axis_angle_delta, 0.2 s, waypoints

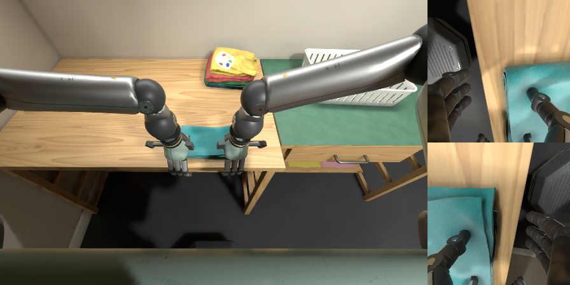R 456 -51 21, 13 14 -98, -98 -13 -14, 84, tips 0 -52 145, 23 49 147, 0 49 147, -23 49 147. L 453 100 21, 12 -13 -98, 98 -15 14, 84, tips 0 52 145, 23 -50 147, 0 -50 147, -23 -50 147. Base. Head 0 55. Camera 126 0 596, 57 0 -82, 0 -100 0

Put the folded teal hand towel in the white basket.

right position: -0.1 0.0 -0.2; rotation: -0.11 0.98 0.15 0.3; gripper: 8.4; thumb: 0.0 0.0 0.0; index: 0.0 0.0 0.0; middle: 0.0 0.0 0.0; ring: 0.0 0.0 0.0
left position: -0.2 0.0 -0.2; rotation: -0.09 0.14 0.99 0.3; gripper: 8.4; thumb: 0.0 0.0 0.0; index: 0.0 0.0 0.0; middle: 0.0 0.0 0.0; ring: 0.0 -0.1 0.0
base: 0.0 0.0 0.0
head: 0.0 -0.1
